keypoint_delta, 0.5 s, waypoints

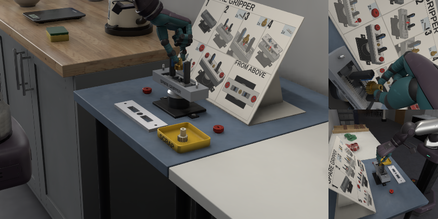R 43 432 1386, 28 92 -27, 73 -2 68, 3, tips 16 33 125, 16 57 125, 7 44 67, -10 42 59, -21 41 54. Base. Camera 577, 0 39 92, 100 -1 0

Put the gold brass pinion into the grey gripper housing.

R499519500504501503498501497t500506498i501495498m500500500r500500499l500500501 B500500500
